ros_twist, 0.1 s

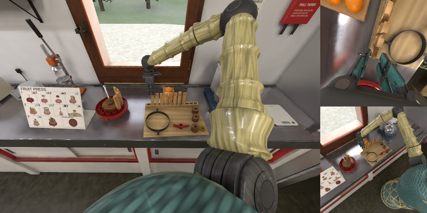R 725 -474 178, 0 -1 -100, -79 61 -1, 28. Base. Head -40 45. Camera 112 -53 753, 54 -45 -71, -64 -77 0

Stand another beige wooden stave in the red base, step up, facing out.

twist: {linear: {x: 0.004, y: 0.002, z: -0.073}, angular: {x: 0.00, y: 0.00, z: 0.00}}
gripper: {position: 0.028}
cmd_vel: {linear: {x: 0.000, y: 0.000}, angular: {z: 0.00}}
head: {pan: 0.00, tilt: 0.00}
